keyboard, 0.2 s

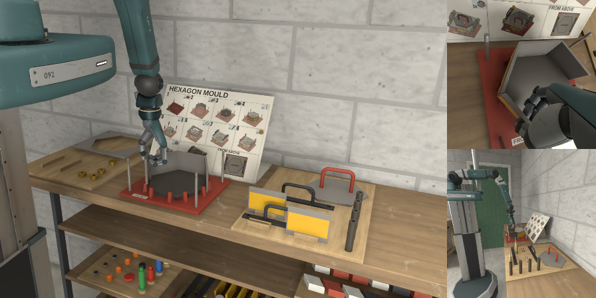R -239 444 1084, -59 80 -13, 78 60 17, 0, tips 20 58 115, 23 71 98, 5 73 104. Base. Camera 553, 1 35 94, 100 -3 0

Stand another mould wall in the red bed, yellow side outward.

> d1 f14
